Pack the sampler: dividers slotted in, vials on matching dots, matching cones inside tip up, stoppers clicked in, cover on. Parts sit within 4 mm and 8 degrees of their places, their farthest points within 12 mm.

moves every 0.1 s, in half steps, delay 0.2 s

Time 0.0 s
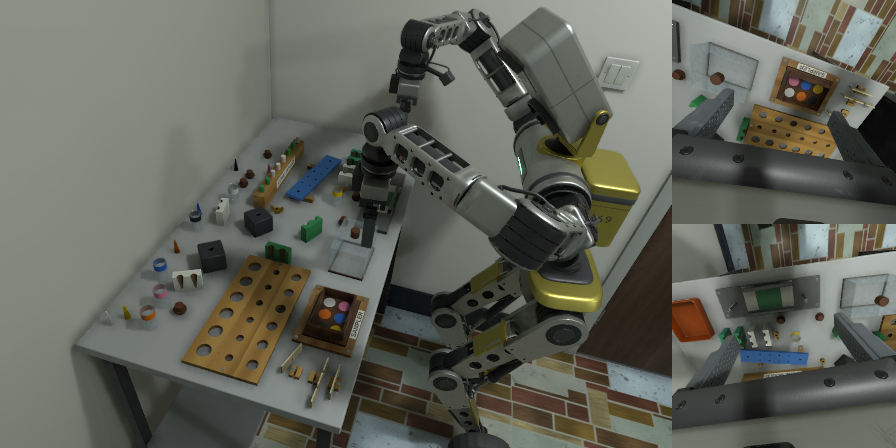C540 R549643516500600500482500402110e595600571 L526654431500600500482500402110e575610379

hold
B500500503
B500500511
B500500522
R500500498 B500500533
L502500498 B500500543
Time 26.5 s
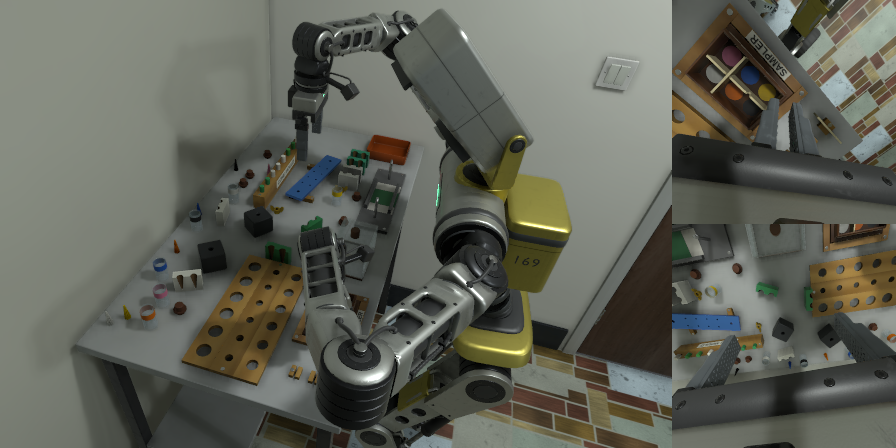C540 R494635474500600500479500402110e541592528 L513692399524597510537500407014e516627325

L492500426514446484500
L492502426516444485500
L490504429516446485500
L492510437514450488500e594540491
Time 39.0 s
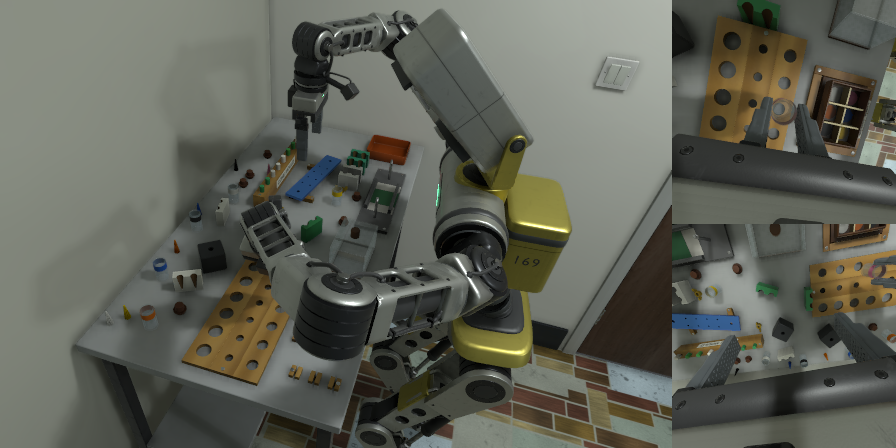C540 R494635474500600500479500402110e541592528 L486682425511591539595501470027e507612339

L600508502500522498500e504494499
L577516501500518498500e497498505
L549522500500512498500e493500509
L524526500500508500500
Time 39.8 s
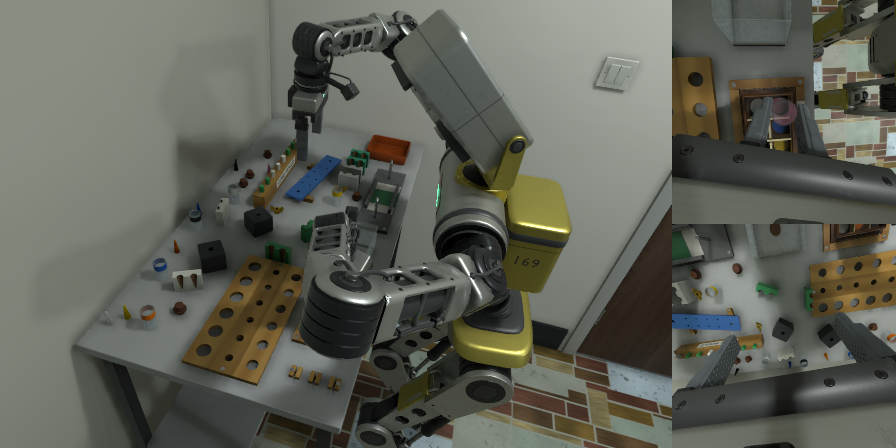C540 R494635474500600500479500402110e541592527 L518687425521592535585501448027e508610339

L500502500
L500510500
L500520500500500498500e490518500
L500526500e486530498
L498530500
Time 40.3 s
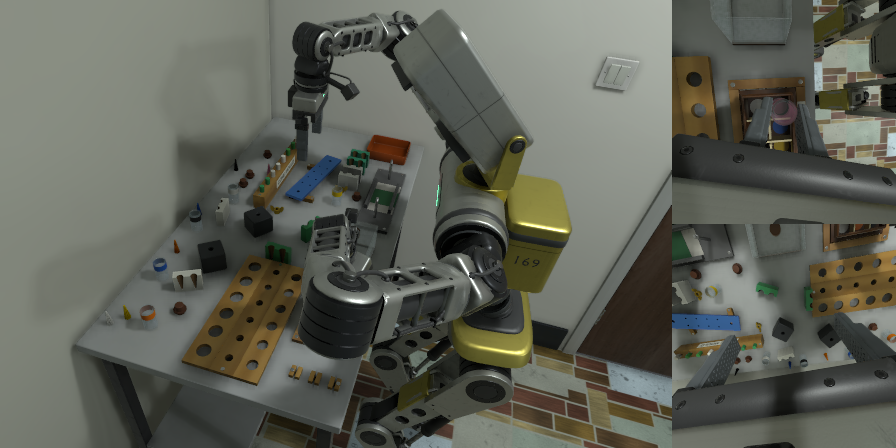C540 R494635474500600500479500402110e541592527 L518689425521591535585500448027e508610339

L498528500
L500524500e492520501
L500514500
L500504500
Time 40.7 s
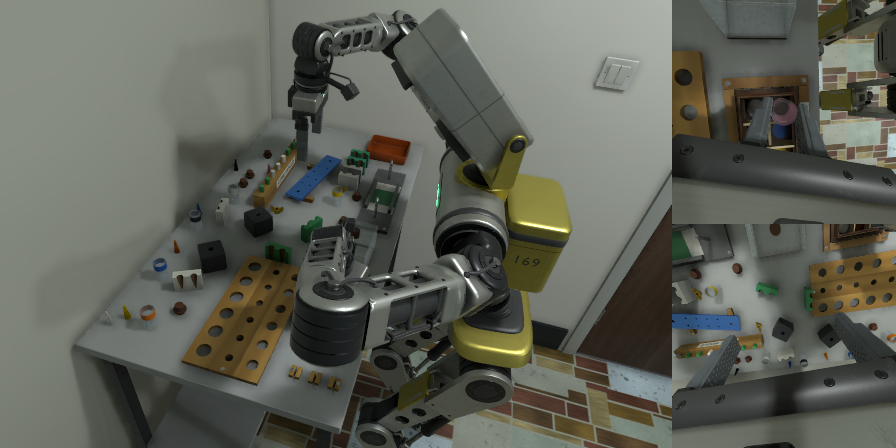C540 R494635474500600500479500402110e541592528 L518695425522591534585500448027e505615340

hold
hold
L500502500500500500510
hold
hold
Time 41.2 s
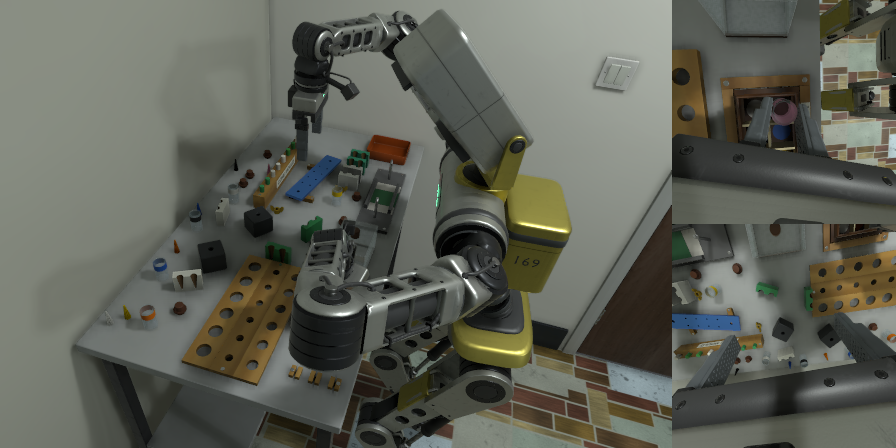C540 R494635474500600500479500402110e541592527 L518696425521591535585500448027e504617340

hold
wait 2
L494472501502496500500
L482448503502492500500
L448458506502484500500
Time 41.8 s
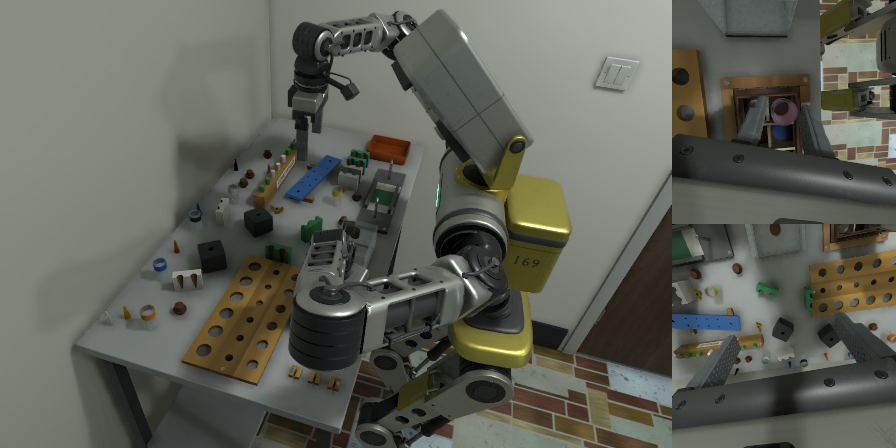C540 R494635474500600500479500402110e541592527 L518696425521591535586500448037e504617340

L413480510504474497500
L389492512508468497500e496508503
L381498514508466497500
L379502514506464499500
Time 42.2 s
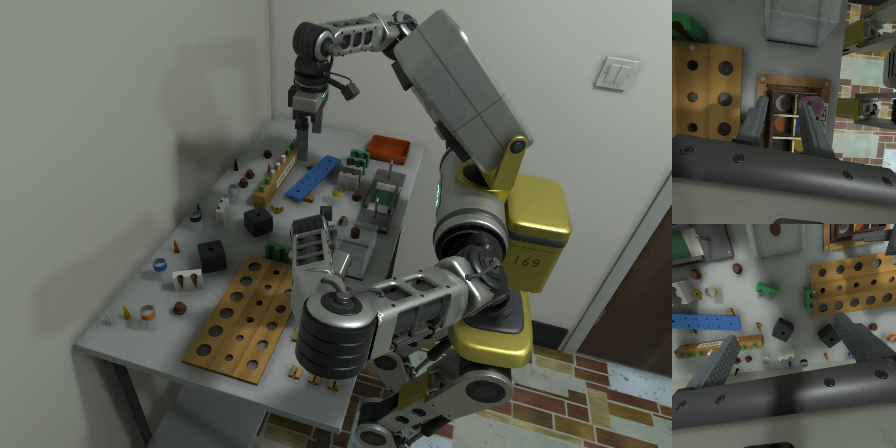C540 R494635474500600500479500402110e541592527 L504688427517590540592500462037e507617337

L377502514506464499500
L377502514508464501500
L377500514508464501500e477506532
L379500514506464501500
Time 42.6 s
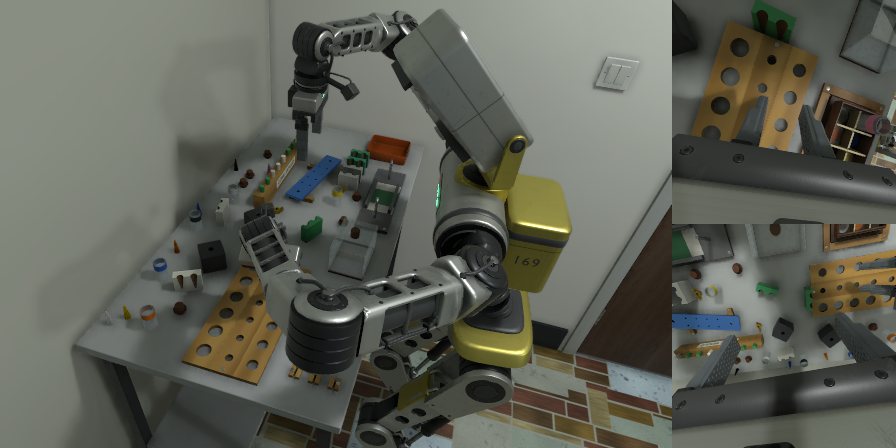C540 R494635474500600500479500402110e541592528 L477688430507588548599499487037e503619340

L377502514506464501500
L377502514507464503500
L379502516507466503500
L383500515507466503500
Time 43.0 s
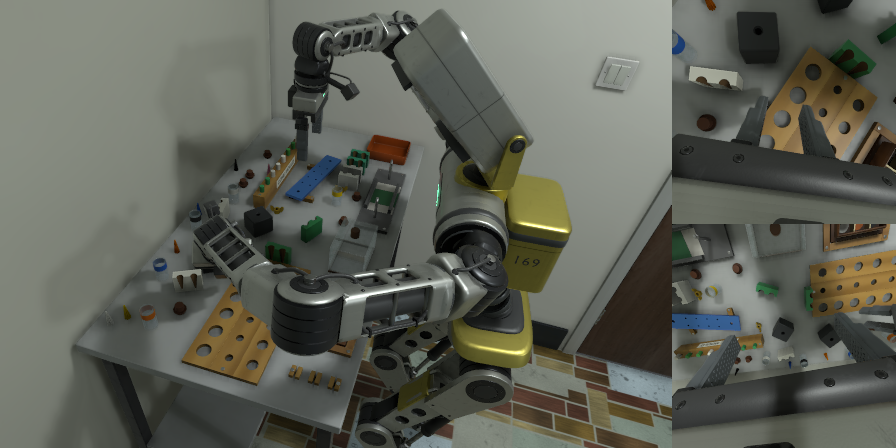C540 R494635474500600500479500402110e541592527 L450688433493585552599499514037e498622348

L391500514507468503500
L407500511505472503500e481514556
L425502510505478503500e484512551
L444500507503484504500
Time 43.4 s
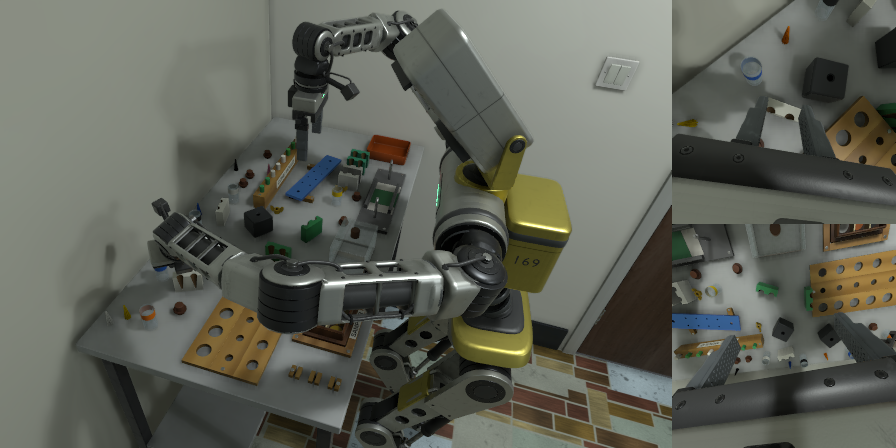C540 R494635474500600500479500402110e541592527 L426688435479582553593499538037e492627359

L462500504500488502500
L480500503
L494502501500498502500
L500500500
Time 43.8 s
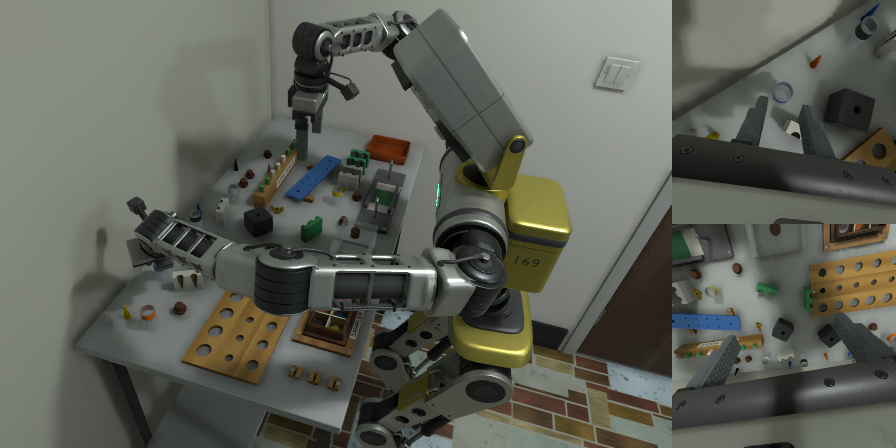C540 R494635474500600500479500402110e541592527 L415688437473581552588499548037e489629369

hold
hold
hold
L491510520
L482522537
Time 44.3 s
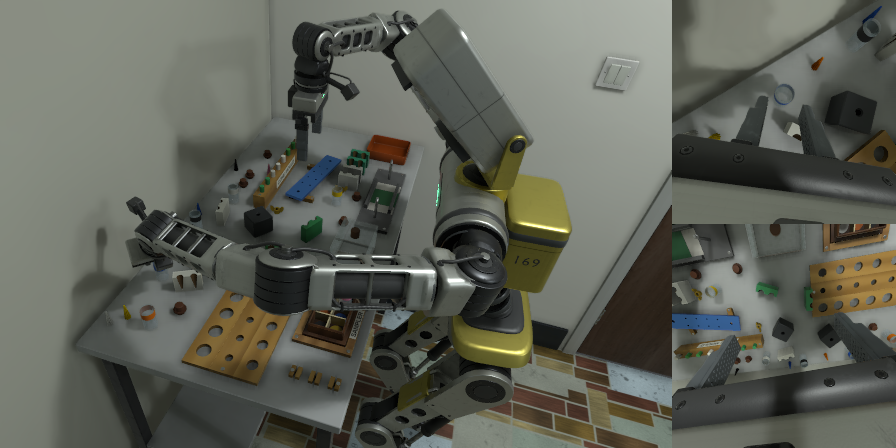C540 R494635474500600500479500402110e541592528 L415688437472581552588500548037e489629369

L485538535
L491546518
L497540505
L500528502
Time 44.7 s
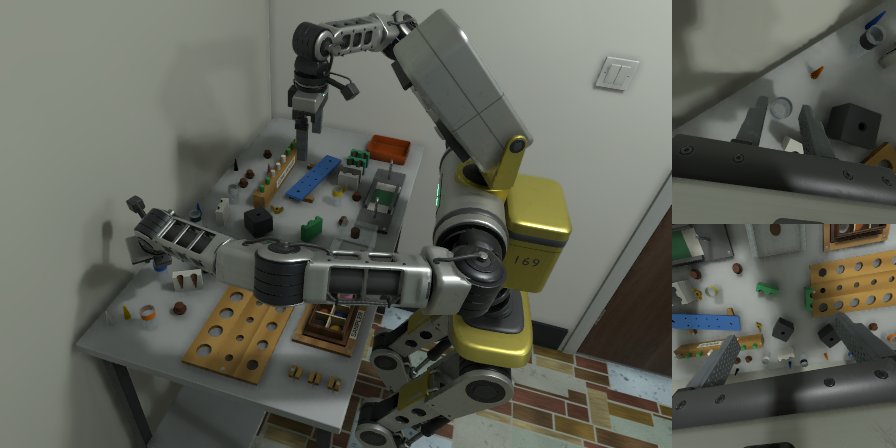C540 R494635474500600500479500402110e541592528 L412693442472581552588500548037e488634376

L500514500
hold
hold
hold
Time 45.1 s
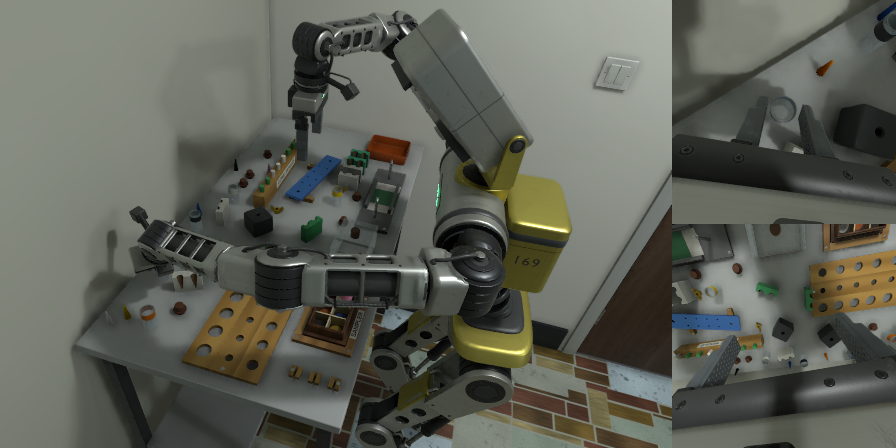C540 R494635474500600500479500402110e541592528 L412699443472581552588500548037e487638378

L500500500500500500488
hold
hold
L500500500500500500496
hold
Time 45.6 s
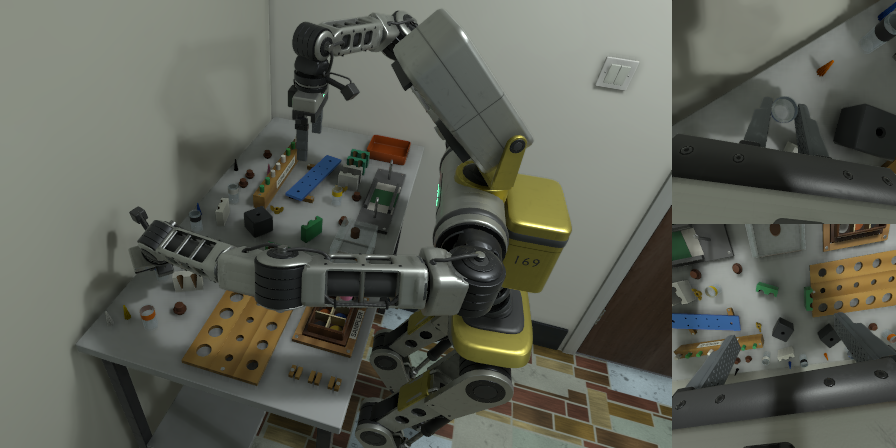C540 R494635474500600500479500402110e541592528 L412699443472581552588500548027e487638378

hold
L502474500500504500500
L508446499500510500500
L527428492500518500500
L550426486500524498500
L578436479500528498500
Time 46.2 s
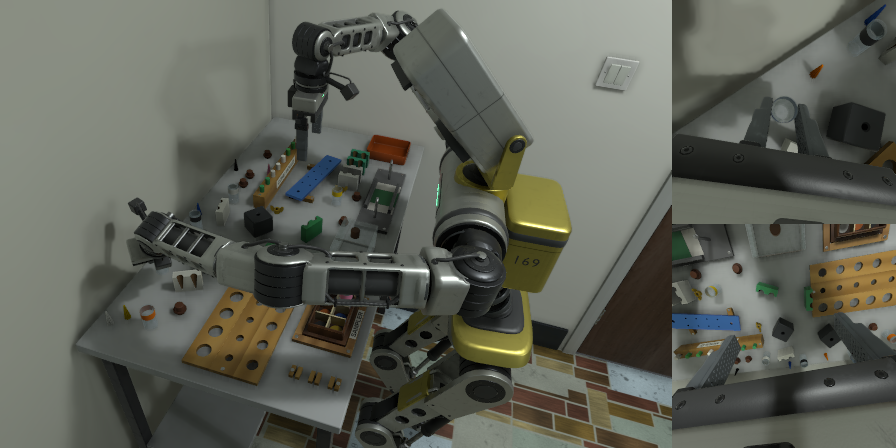C540 R494635474500600500479500402110e541592528 L413692443474581553590500543027e487635377

L603452475500530500500
L616470469500532500500e535464405
L622486468500532498500e537478415
L625496469502532498500e538490423
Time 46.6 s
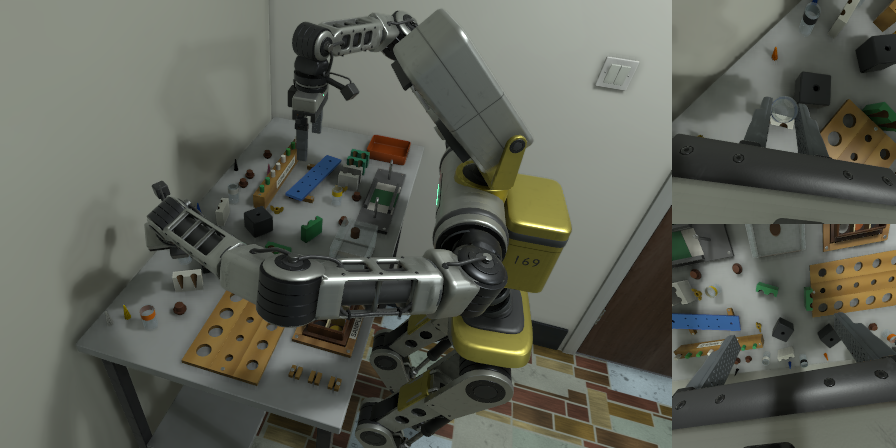C540 R494635474500600500479500402110e541592528 L431679438485581557597501524027e491625361

L624502467500532498500
L622500468500532498500
L622500468500532498500
L624502467500532498500
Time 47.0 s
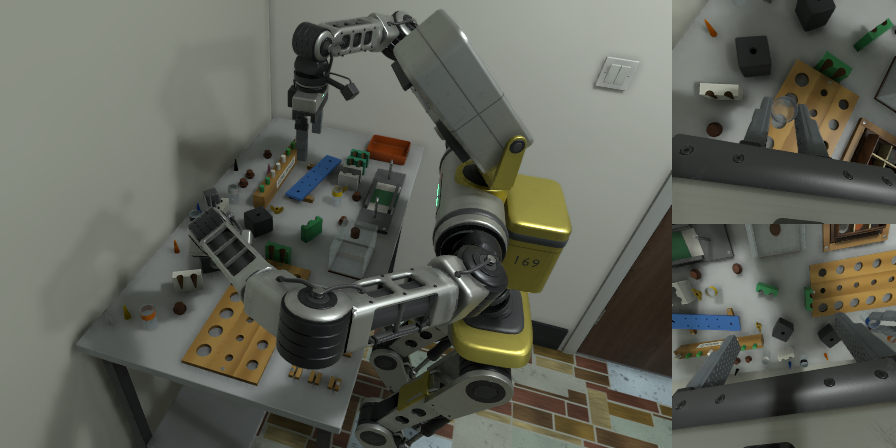C540 R494635474500600500479500402110e541592528 L458678431499581559600501501027e500622343

L624502467500534498500e543506450
L623502470500534498500e543508452
L623502470500532498500e543512456
L616506469500530498500e542514461
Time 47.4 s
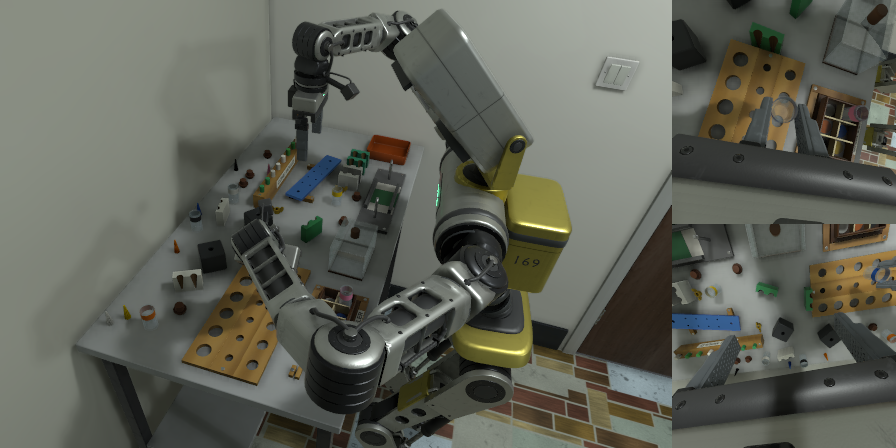C540 R494635474500600500479500402110e541592528 L485678424513581557597500477027e510624331

L609512472500528498500
L586526478500526498500
L560536484500520498500
L533538491500514498500
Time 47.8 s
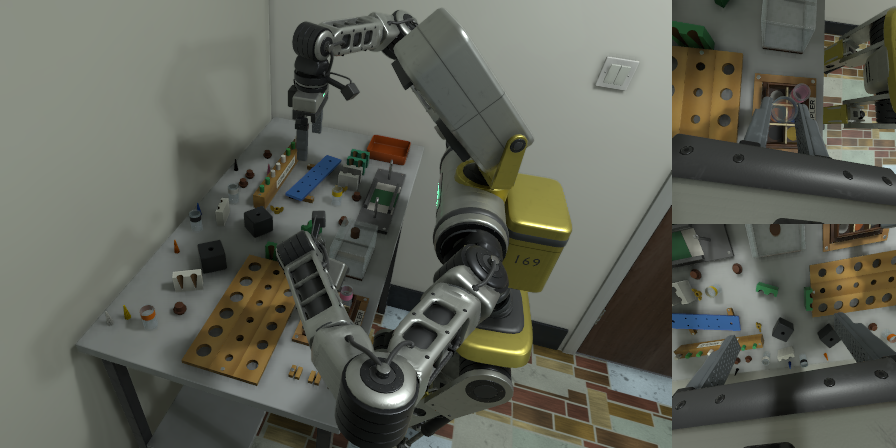C540 R494635474500600500479500402110e541592528 L509680418525581553590500456027e519627322

L513532496500508500500
L504518499
hold
hold
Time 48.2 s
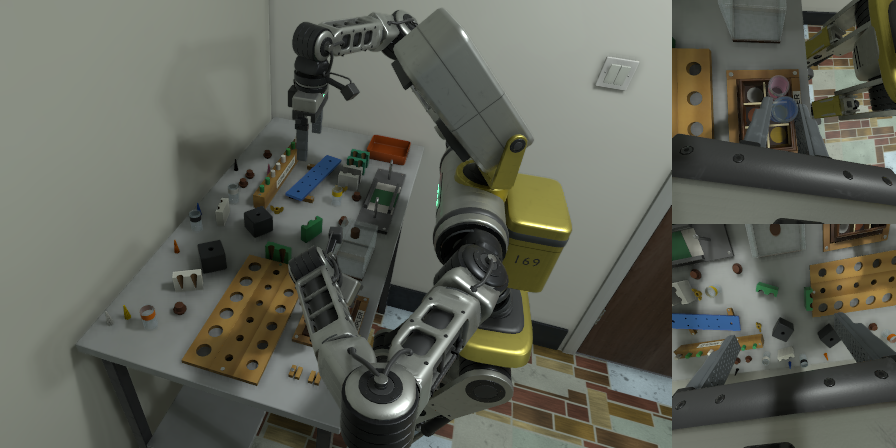C540 R494635474500600500479500402110e541592528 L515687416531581550585500448027e520630321

hold
L498510500
L498520500
L500528498498502500500
L500530498
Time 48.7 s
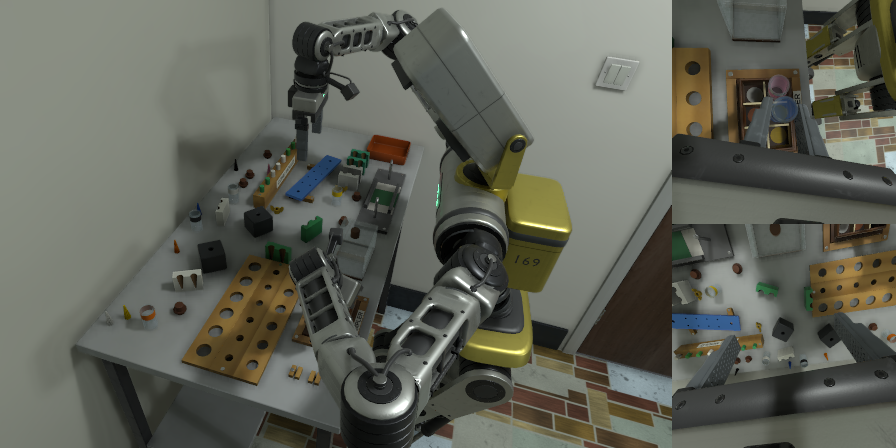C540 R494635474500600500479500402110e541592528 L515688416531581551586500448027e520630321

L500528500
L500524500
L500514500
hold
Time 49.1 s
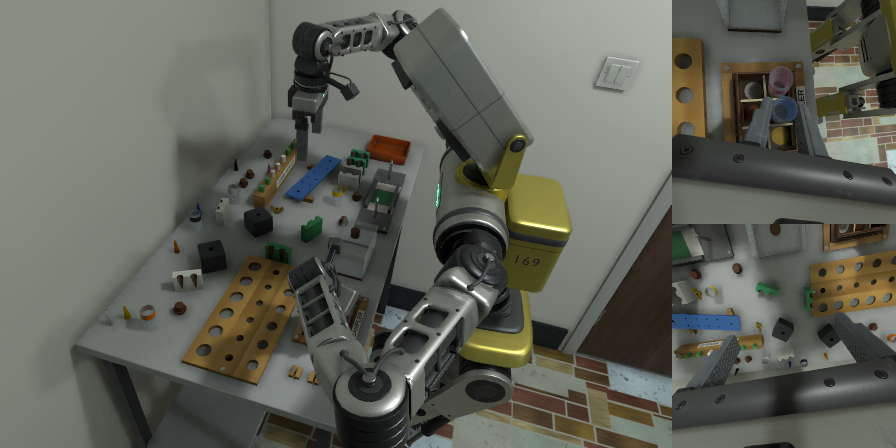C540 R494635474500600500479500402110e541592528 L515694416531581550585500447027e518632322

hold
L500500500500500500510
hold
hold
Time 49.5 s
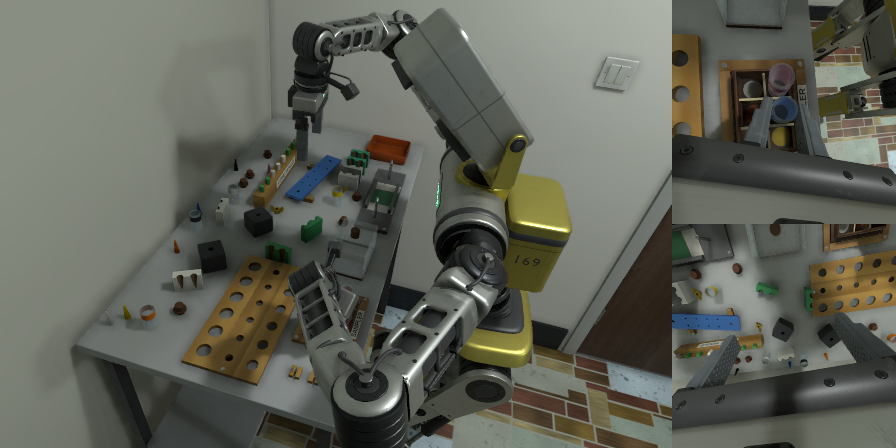C540 R494635474500600500479500402110e541592528 L515696416531581550585500447027e518633322

hold
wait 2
L496474501500496500500e507484495
L486450498498490502500
L451456496494478503500
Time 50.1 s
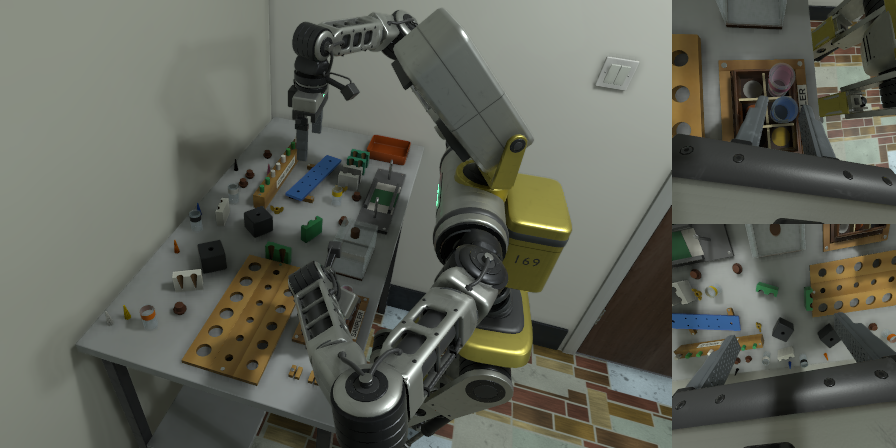C540 R494635474500600500479500402110e541592528 L515695416531581550585500448037e518633322

L414476492490466504500
L387492492487460504500
L379500492485456505500
L377502490485454505500e470474529
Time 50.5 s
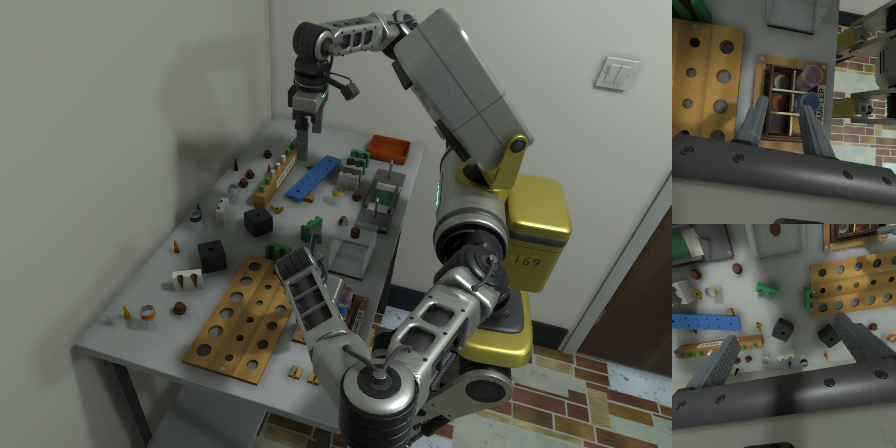C540 R494635474500600500479500402110e541592528 L502687415519584550594500465037e519629321

L376504488486454502500
L379504490486454502500
L379504490486454500500
L379502490486454498500e456476556
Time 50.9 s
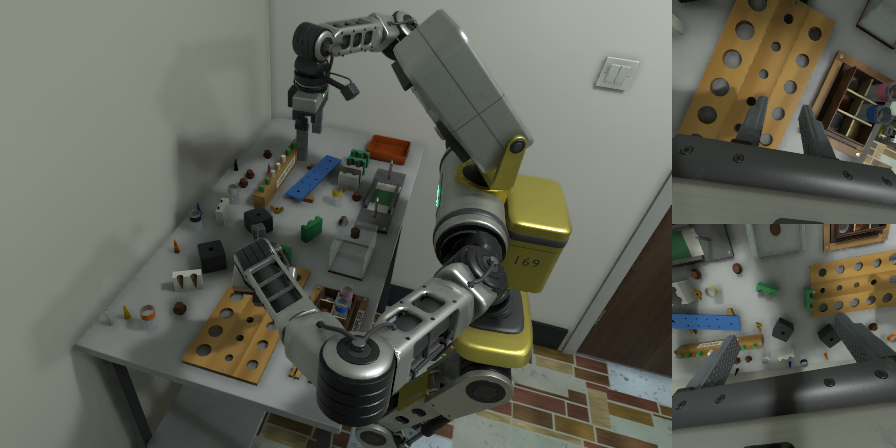C540 R494635474500600500479500402110e541592527 L475688413501590544600499499037e513624327

L379504492486454498500
L379504492486456498500
L383504489485456496500
L391502490487458494500
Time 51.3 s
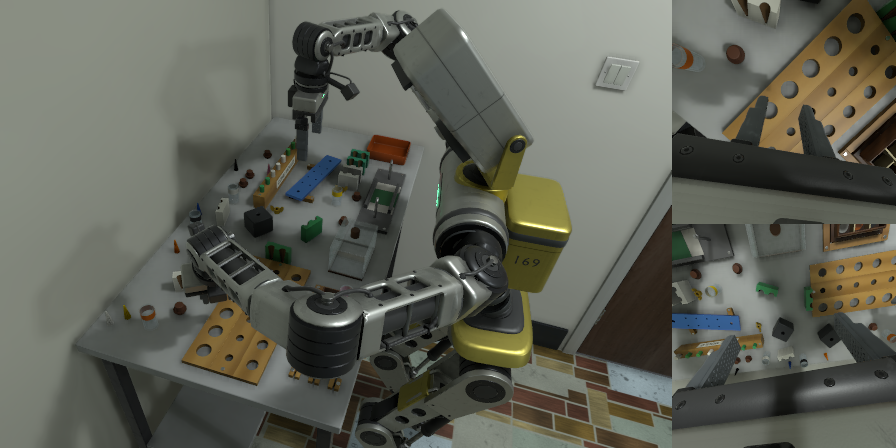C540 R494635474500600500479500402110e541592527 L449689411490594532594499533037e503620339

L401502492489462496500
L416504494491470495500
L430504495493476495500
L451504496495482497500
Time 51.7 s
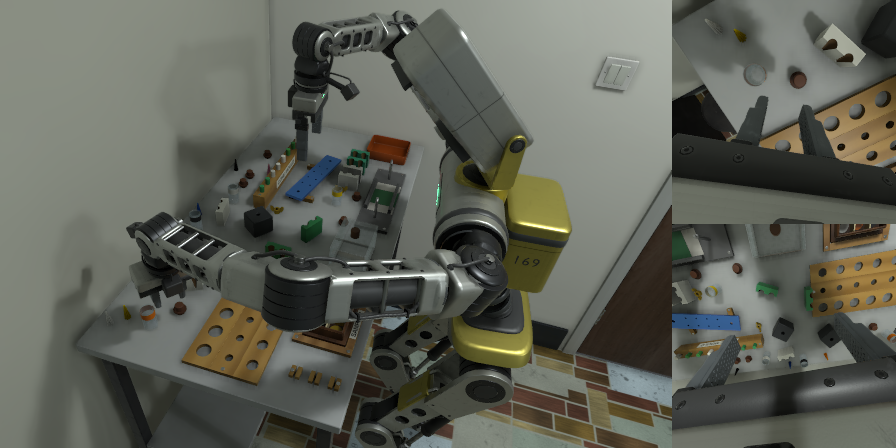C540 R494635474500600500479500402110e541592528 L426689408486597520581499559037e494622356

L467502497496486499500
L484502499
hold
hold
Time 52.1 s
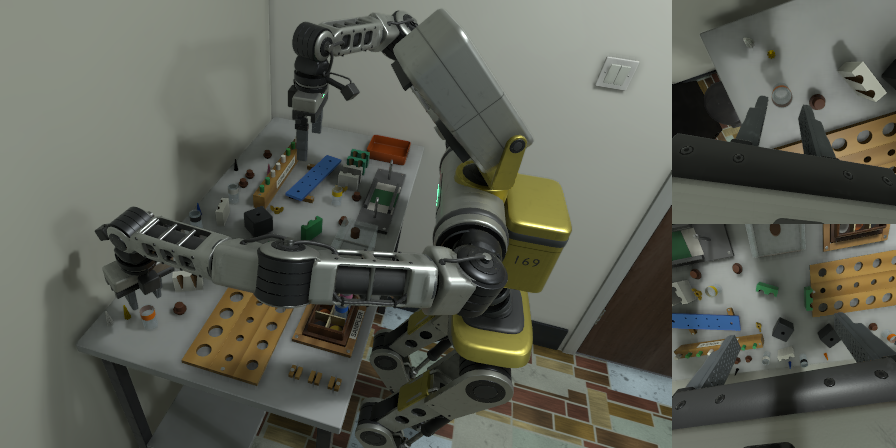C540 R494635474500600500479500402110e541592528 L416689408486598515572499569037e489626370

hold
L493524505
L488548512
L492552511
L496536503500500502500
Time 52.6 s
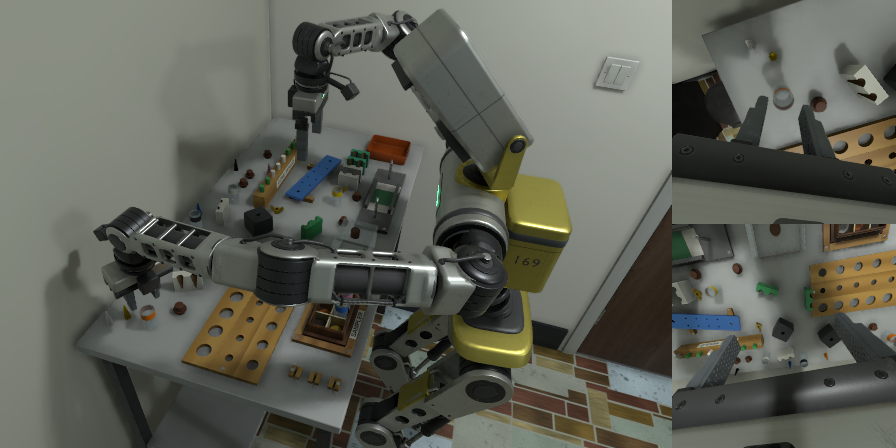C540 R494635474500600500479500402110e541592528 L415691408486598515572500569037e489628372

L500518500
L500506500
hold
hold
